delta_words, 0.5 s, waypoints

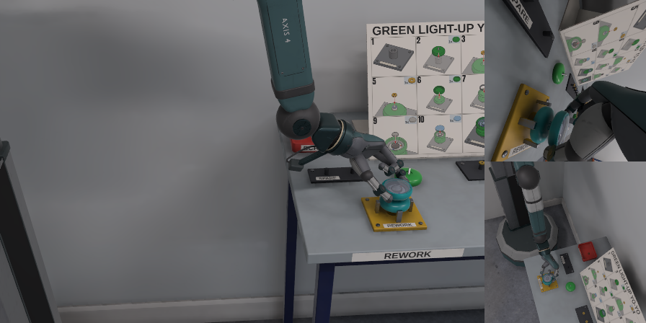R 274 563 796, 59 65 -48, 63 0 78, 35, tips 15 12 124, 15 80 126, 6 44 74. Camera 627, -1 53 85, 100 2 0

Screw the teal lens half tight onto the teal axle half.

R right 3 up 1 near 2 tipaway 30 cw 30 tipleft 21 close 17t501515498i502485498m500500495
